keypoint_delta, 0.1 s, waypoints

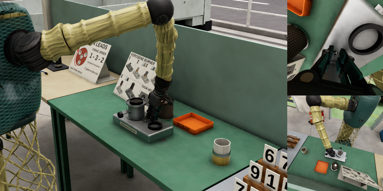R 42 833 1773, -24 95 19, -61 1 -79, 20. Base. Camera 909, 0 37 93, 100 0 0

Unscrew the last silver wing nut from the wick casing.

R500415502499499499499499499 B500500500
